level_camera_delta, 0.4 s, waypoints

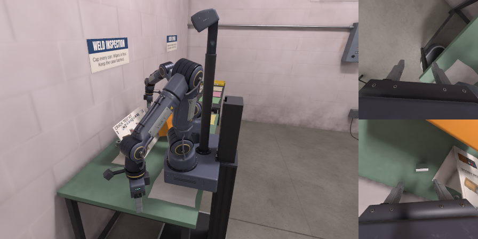R -247 603 1600, -8 100 -2, 26 0 -97, 72. L -137 565 548, 0 100 0, -29 0 96, 66. Base. Camera 804, 1 40 92, 100 -2 0

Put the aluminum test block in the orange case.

R500564492500500500500 L500500500500500500501 B500500500
